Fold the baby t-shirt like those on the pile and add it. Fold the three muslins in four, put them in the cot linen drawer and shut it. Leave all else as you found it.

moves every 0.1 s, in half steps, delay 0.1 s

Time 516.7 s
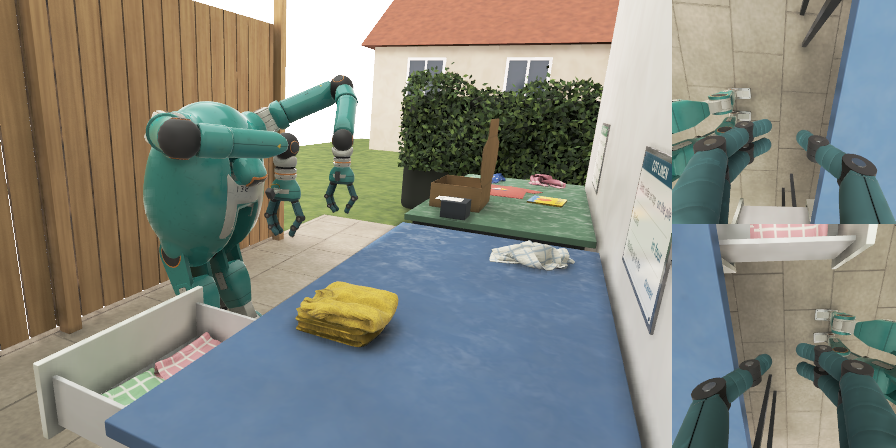C515 R466588560500600500409500542026t500478646i512521647m488521647e412522507 L505588638500600499591500458027t500522646i512479646m488479646e503486698

B502502500
B509501500
B519503501
B531505501
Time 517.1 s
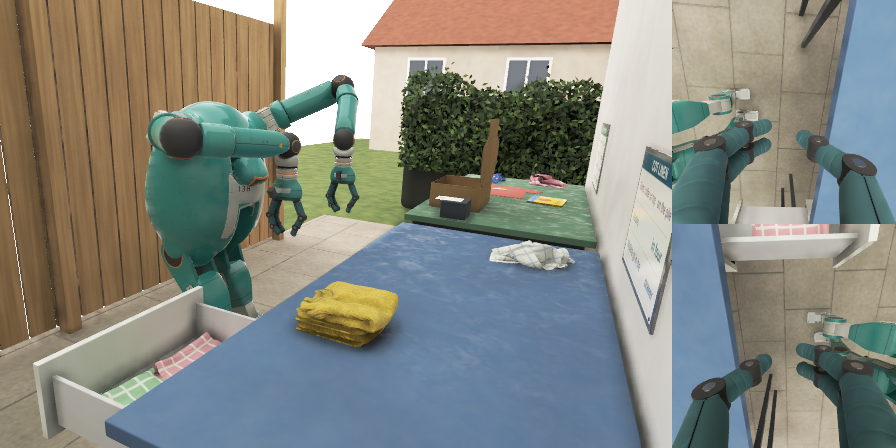C515 R468588560500600500409500542026t500478646i512521647m488521646e414522508 L507588638500600499591499458027t500522646i512479646m488479646e505486699

L506504499501500502500 B542507501
B551509502
B557510502
B561510502
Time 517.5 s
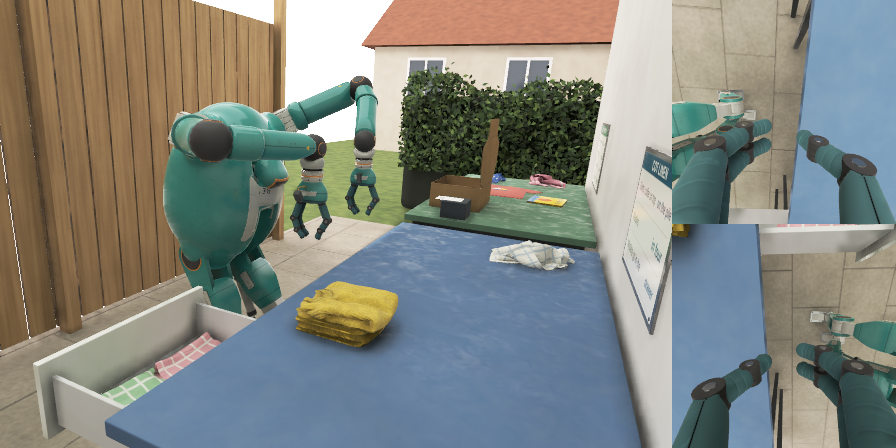C515 R487588554500600500409500542026t500478646i512521647m488521647e432522503 L526588632500600500591500458027t500522646i512479646m488479646e521486694

B563511502
B563511502
B561510502
B557509502
